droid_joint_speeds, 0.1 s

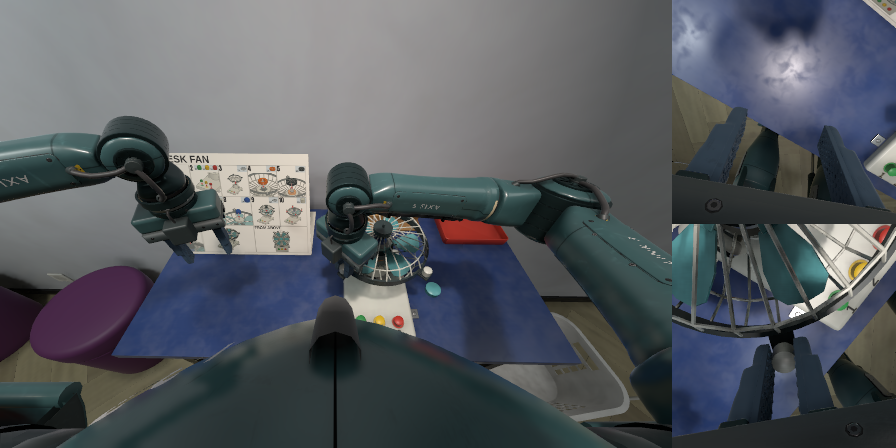R joints 75 20 -85 111 -103 95 -44, 357 -18 975, -1 0 -100, -72 -69 0, 17. L joints 98 64 -97 127 -87 88 -98, 354 240 1039, -1 0 -100, 33 -95 -1, 57. Torso joints 463. Base. Head 0 48. Camera 108 0 1389, 67 0 -74, 0 -100 0

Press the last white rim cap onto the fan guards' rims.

[-0.03, 0.02, -0.03, 0.00, -0.05, -0.04, -0.02, 1.00, 0.00, 0.00, 0.00, 0.00, 0.00, 0.00, 0.00, 0.48, 0.000, 0.000, 0.000, 0.00, 0.00, 0.00]
